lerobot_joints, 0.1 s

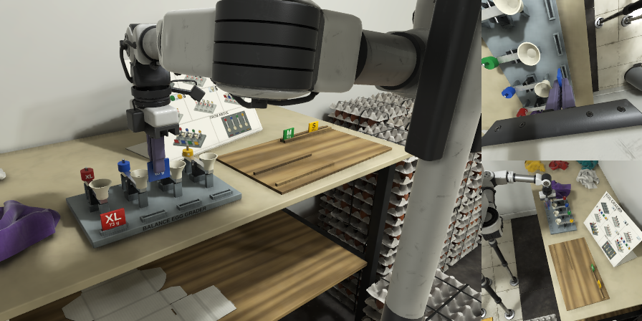R joints -107 99 94 108 83 84 78, 527 387 126, 0 0 -100, -98 -21 0, 4. Torso joints 650. Base. Camera -153 518 423, 84 -38 -39, -41 -91 1
{"j1.pos": -107.1, "j2.pos": 98.7, "j3.pos": 93.6, "j4.pos": 107.6, "j5.pos": 83.0, "j6.pos": 84.0, "j7.pos": 78.2, "grip.pos": 3, "t1.pos": 650.1, "forward.pos": 0.0, "left.pos": 0.0, "turn_left.pos": 0.0}

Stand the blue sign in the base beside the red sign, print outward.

{"j1.pos": -107.8, "j2.pos": 96.8, "j3.pos": 96.2, "j4.pos": 106.3, "j5.pos": 85.7, "j6.pos": 82.1, "j7.pos": 80.2, "grip.pos": 0, "t1.pos": 650.1, "forward.pos": 0.0, "left.pos": 0.0, "turn_left.pos": 0.0}
